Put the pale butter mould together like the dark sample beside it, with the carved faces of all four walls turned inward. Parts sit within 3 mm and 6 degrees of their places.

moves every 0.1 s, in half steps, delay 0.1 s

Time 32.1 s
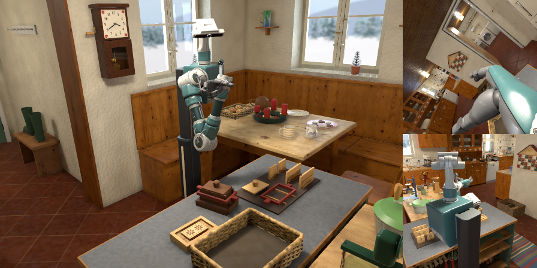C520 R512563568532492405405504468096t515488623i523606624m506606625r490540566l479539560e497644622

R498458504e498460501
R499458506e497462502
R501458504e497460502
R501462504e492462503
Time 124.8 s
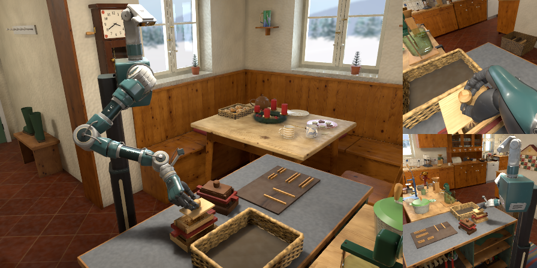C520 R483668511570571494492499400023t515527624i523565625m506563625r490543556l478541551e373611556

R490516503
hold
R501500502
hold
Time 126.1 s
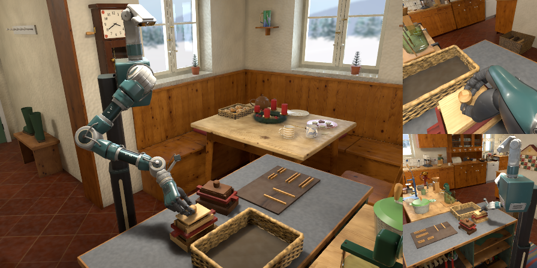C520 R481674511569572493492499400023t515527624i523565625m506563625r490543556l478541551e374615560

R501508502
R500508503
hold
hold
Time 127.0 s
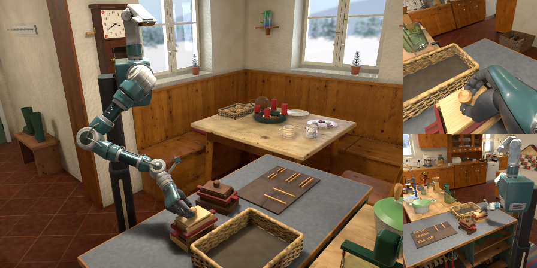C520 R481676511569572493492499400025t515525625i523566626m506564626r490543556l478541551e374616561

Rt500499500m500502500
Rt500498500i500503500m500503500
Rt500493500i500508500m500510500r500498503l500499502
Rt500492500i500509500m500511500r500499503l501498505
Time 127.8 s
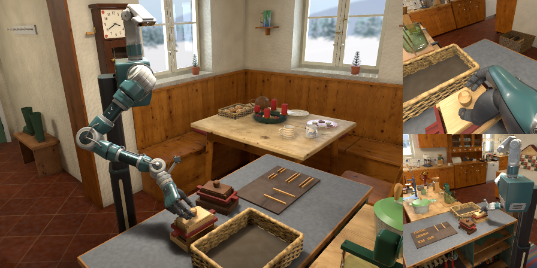C520 R481675511570572493492499400045t515517625i523577626m506577626r490541562l478540556e374616561

R476466505t500492500i500508500m500508500r500500502
R463452514r500500502l500500502e462456498
R457446526r500500502e455448506
R458444538
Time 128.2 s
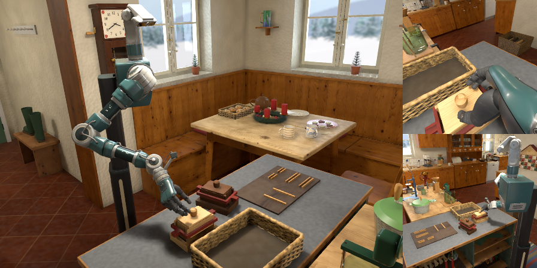C520 R475668512569572493492499400059t515510625i523584626m506584626r490541564l478540558e366607562

R460446544r500499501l501500501
R461448548
R462448550l501499501e460466561
R465452547e467484588
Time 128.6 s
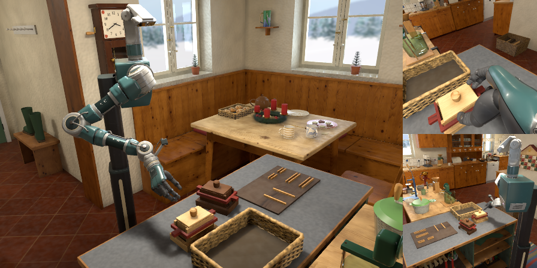C520 R465654523569572493491499400060t515509625i523584626m506584626r490540566l479539559e357598572

R469456542e476494604
R476466535e486496587
R485480523e494496556
R494490512e497498530
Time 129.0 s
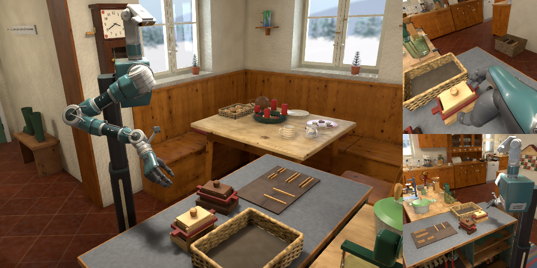C520 R459647530569572493491499400060t515509625i523584626m506584626r490540566l479539560e353597590

R497494507e499498516
Re499498506
hold
hold
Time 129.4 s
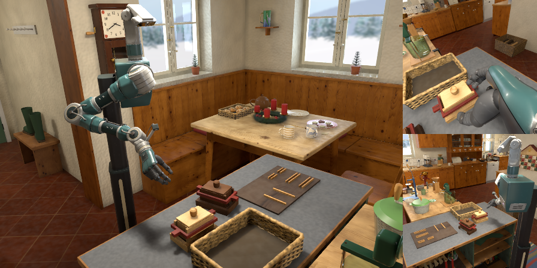C520 R458646531569572493492499400060t515509625i523584626m506584626r490540566l479539560e353597592

hold
hold
hold
hold
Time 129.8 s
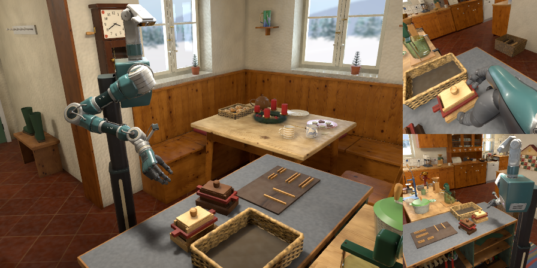C520 R458646531569572493492499400060t515509625i523584626m506584626r490540566l479539560e353597592

hold
hold
hold
hold
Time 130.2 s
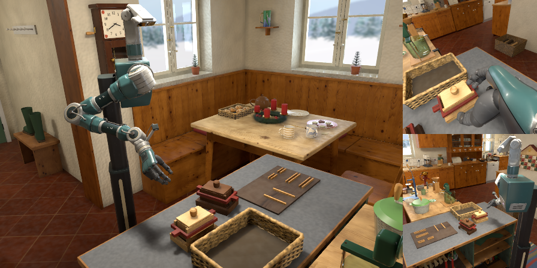C520 R458646531569572493492499400060t515509625i523584626m506584626r490540566l479539560e353597592

done
